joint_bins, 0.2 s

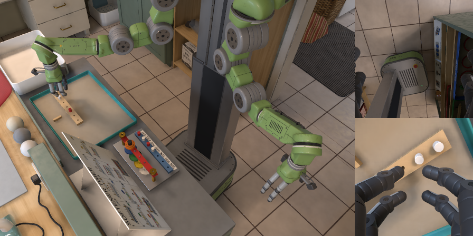R joints 31 5 65 33 135 128 -127, 500 -446 76, -1 1 -100, -64 -77 -1, 21, tips 18 -19 147, 18 18 146, -18 18 146, -18 -18 147. L joints 65 -23 83 53 118 150 -144, 246 554 126, 0 0 -100, 96 -29 0, 126, tips 18 74 147, 18 -74 147, -18 -74 147, -18 74 147. Torso joints 790. Base. Camera 905 618 1135, -48 -42 -77, -68 73 2

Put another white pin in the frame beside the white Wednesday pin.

131 131 118 129 135 117 132 43 128 128 128 128 128 128 128 128 128 128 128 128 128 128 128 128 128 128 128 255 128 128 128 128 128 128 128 128 128 128 128 128 128 128 128 128
